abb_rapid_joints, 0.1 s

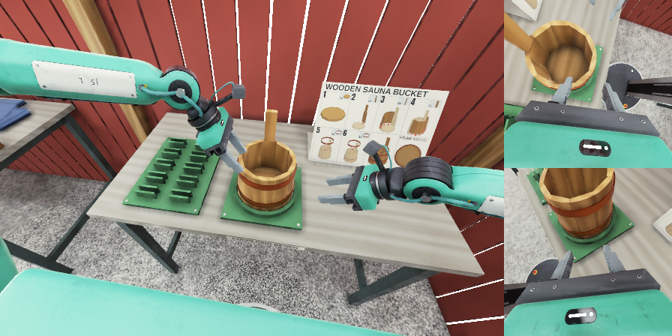R joints 104 64 -119 132 -97 28 2, 475 -146 948, 29 66 -69, 91 -41 -1, 60. L joints 120 47 -117 122 -61 48 -25, 478 96 1033, 1 -51 -86, -100 -6 3, 60. Torso joints 599. Base. Camera 130 12 1390, 66 10 -74, 15 -99 0
T_ROB_R: MoveAbsJ [104.0,64.3,-118.7,131.9,-96.9,27.8,1.8], vmax, fine, tool0;
T_ROB_R: g_MoveTo 59.6;
T_ROB_L: MoveAbsJ [119.8,47.0,-116.8,121.8,-60.7,48.1,-24.5], vmax, fine, tool0;
T_ROB_L: g_MoveTo 60.4;
Set_torso [599.3];
Set_base [0.0,0.0,0.0];

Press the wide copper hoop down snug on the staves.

T_ROB_R: MoveAbsJ [109.9,67.6,-117.7,132.6,-85.2,33.9,-6.6], vmax, fine, tool0;
T_ROB_L: MoveAbsJ [121.8,57.9,-118.9,125.8,-61.6,48.2,-24.5], vmax, fine, tool0;
Set_base [0.1,0.1,0.0];
